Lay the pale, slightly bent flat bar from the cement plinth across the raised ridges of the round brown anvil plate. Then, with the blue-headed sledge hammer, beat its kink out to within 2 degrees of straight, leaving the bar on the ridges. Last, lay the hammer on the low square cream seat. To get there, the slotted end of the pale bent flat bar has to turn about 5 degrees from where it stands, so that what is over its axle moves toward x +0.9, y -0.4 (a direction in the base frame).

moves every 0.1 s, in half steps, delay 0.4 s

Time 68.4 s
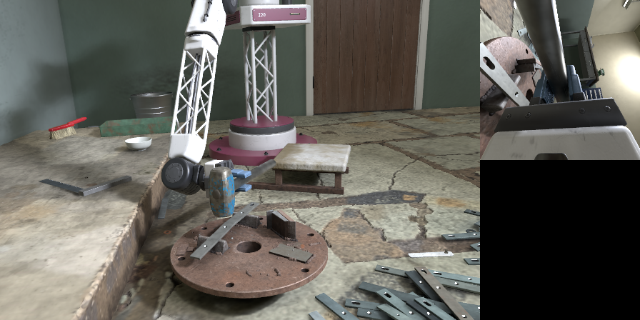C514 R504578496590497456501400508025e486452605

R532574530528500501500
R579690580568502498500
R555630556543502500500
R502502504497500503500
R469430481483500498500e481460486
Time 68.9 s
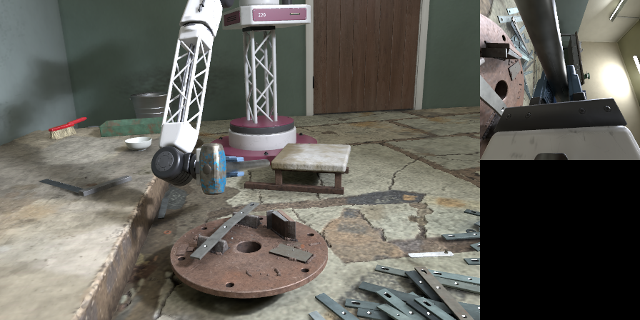C514 R500570492590494458503402520025e484447603

R465418473479500497500e479456484
R480450483487500497500e488476490
R491472489492500501500e494486492
Re498494496
R500492500
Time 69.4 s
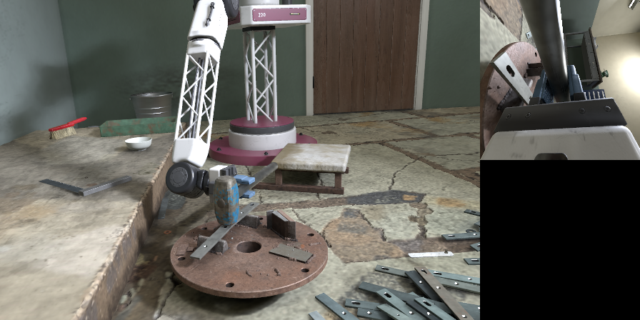C514 R505582498590500456503400508027e487455605

hold
R495478493490500502500
R478430476472500502500
R472410468466500502500
R510508504506500502500
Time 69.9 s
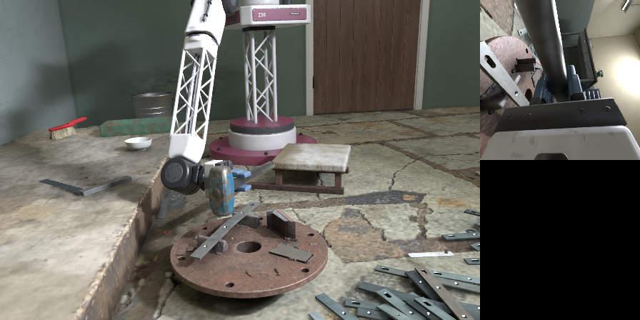C514 R503578496590497456502401510025e486452604

R564644558554500499500
R578680578564502497500
R526554528513502503500
R479454487490500499500
R462418470483498496500
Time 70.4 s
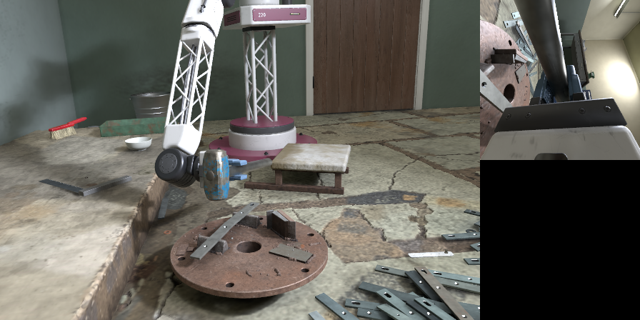C514 R503575494590497457503401511025e485447603

R473434476487498497500
R486462488490500499500
hold
hold
hold
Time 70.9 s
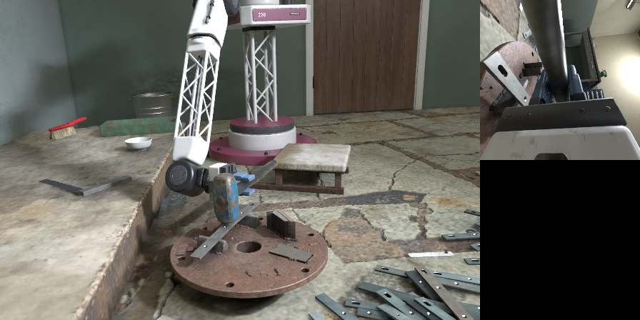C514 R505581498590499456503400508026e487453605

R477436480475498502500
R464404471460498503500
R497490497495500503500
R556632554547500501500
R578688584568502498500
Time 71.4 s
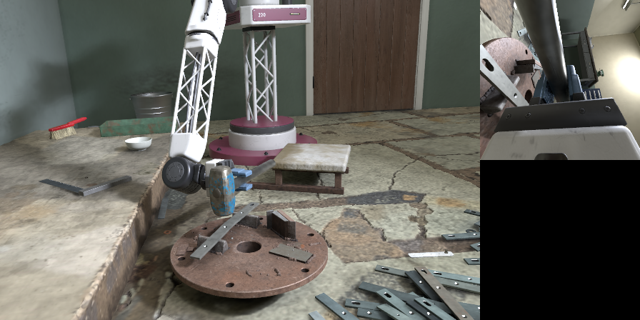C514 R504577497590497456502401510025e486451604

R529566531519504503500
R481460489490500499500
R464418471481500497500
R471430475484500497500
R486462488490500499500
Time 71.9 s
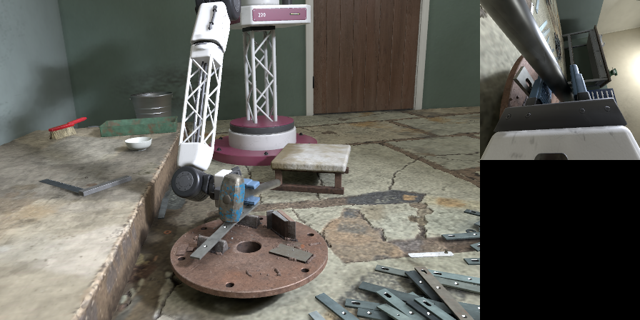C514 R510590502590504456504400498037e489457605

hold
hold
hold
R495480493490500502500
R474434475470498503500
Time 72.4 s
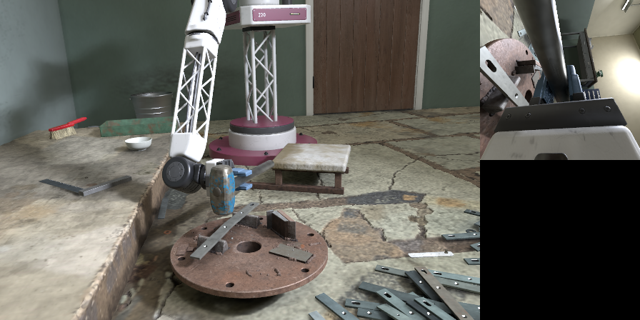C514 R504578497590498456502401510025e486451604

R462404462461498506500e479460487
R498492493497500503500e498496493
R555626550547502501500e527558508
R581690584568502498500e542594518
R534576535523502501500e519538506
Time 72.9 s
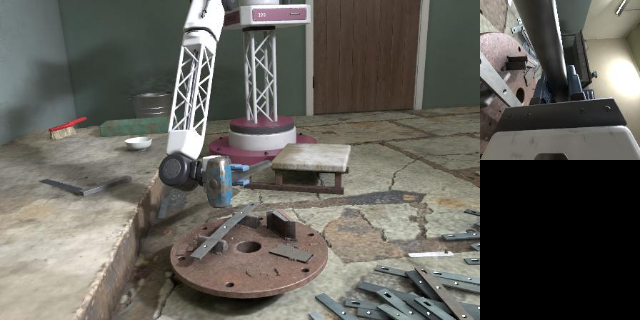C514 R501571495590493457502402520025e485449604

R488468492492500501500e491480492
R465420473483500498500e478456486
R470434474486498498500e482462487
R484460488491498498500
R494476495
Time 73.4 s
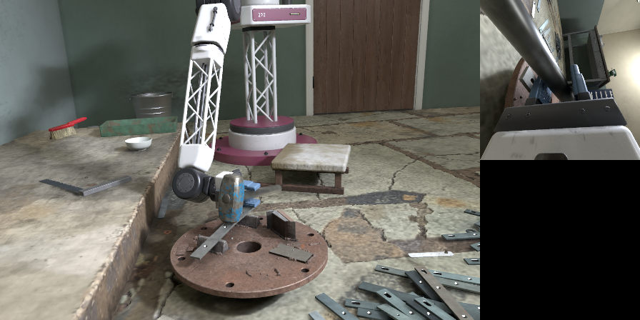C514 R509589501590503456504400502033e489457606

R500488497496500502500
R501492498495500503500
hold
R498492499
hold
